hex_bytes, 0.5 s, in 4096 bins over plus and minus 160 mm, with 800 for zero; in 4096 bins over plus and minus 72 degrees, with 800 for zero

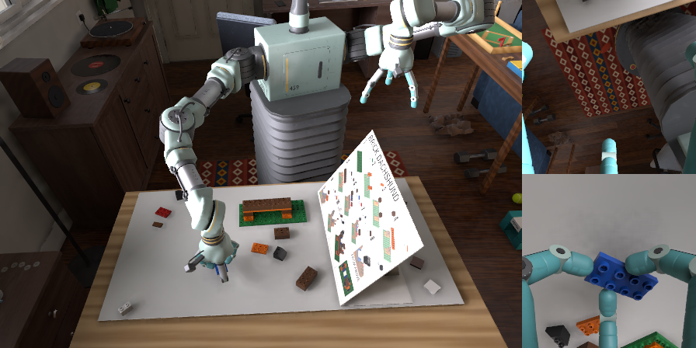R -161 861 530, 0 100 0, -32 0 95, 34, tips 0 -24 131, 22 12 131, -22 11 132. L 358 553 923, 0 100 0, -96 0 -26, 142, tips 0 82 147, 71 -41 147, -71 -41 147. Base. Camera 906, -4 68 73, 100 5 0

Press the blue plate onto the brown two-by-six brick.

385B556C680D80543DDD68008008007E680C7FA8008008007FB8037FE800800800000800800800800800800800800800800800800
